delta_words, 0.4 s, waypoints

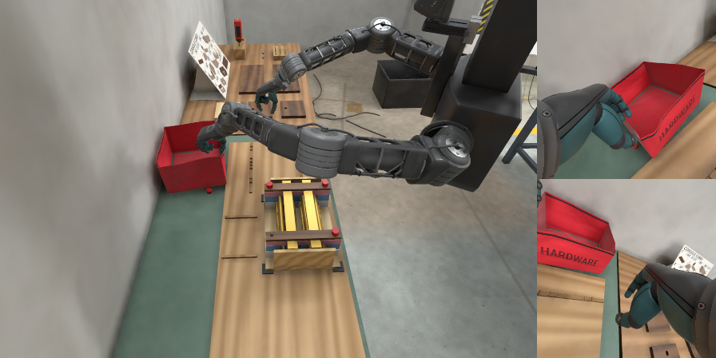R -18 729 1134, 0 100 0, -92 0 39, 21, tips 15 22 124, 15 72 125, 6 44 74, -10 40 66. L -202 733 888, 1 99 14, 98 3 -21, 33, tips 15 -22 125, 24 -70 125, 6 -71 125, -10 -40 65. Base. Camera 1698, -1 70 71, 100 1 0

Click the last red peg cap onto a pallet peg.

R right 0t500500500i500500500m500500500r500500500 L left 15 down 6 near 21 tipaway 3 ccw 17 tipright 1 close 6t500499500i500500500m500501501r500500501 B500500500
